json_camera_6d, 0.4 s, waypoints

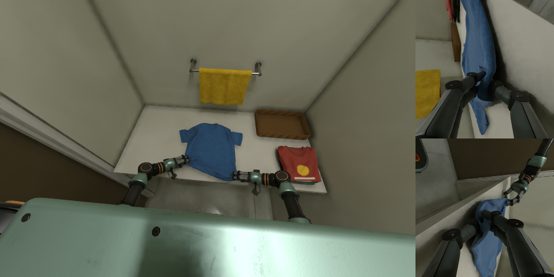R 143 210 756, -88 6 48, -42 -58 -70, 0, tips 0 -6 146, 12 2 147, -12 6 148. L -118 129 813, 78 -14 61, -37 68 63, 0, tips 0 7 146, 12 -4 148, -12 -4 146. Base. Head 5 57. Camera 790, 0 -54 -84
{"right": {"position": [0.143, 0.210, 0.756], "rotation": [-0.233, 0.813, -0.533, -0.422, -0.578, -0.698], "gripper": 0.000, "thumb": [0.000, -0.006, 0.146], "index": [0.012, 0.002, 0.147], "middle": [-0.012, 0.006, 0.148]}, "left": {"position": [-0.118, 0.129, 0.813], "rotation": [0.502, 0.722, -0.477, -0.374, 0.678, 0.632], "gripper": 0.000, "thumb": [0.000, 0.007, 0.146], "index": [0.012, -0.004, 0.148], "middle": [-0.012, -0.004, 0.146]}, "base": [0.000, 0.000, 0.000], "head": [0.087, 0.995]}

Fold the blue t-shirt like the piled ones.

{"right": {"position": [0.142, 0.216, 0.756], "rotation": [-0.223, 0.818, -0.530, -0.430, -0.571, -0.699], "gripper": 0.000, "thumb": [0.000, 0.025, 0.126], "index": [0.012, -0.021, 0.133], "middle": [-0.012, -0.021, 0.133]}, "left": {"position": [-0.118, 0.129, 0.813], "rotation": [0.502, 0.722, -0.476, -0.375, 0.677, 0.633], "gripper": 0.000, "thumb": [0.000, -0.023, 0.126], "index": [0.012, 0.023, 0.133], "middle": [-0.012, 0.018, 0.134]}, "base": [0.000, 0.000, 0.000], "head": [0.088, 0.995]}
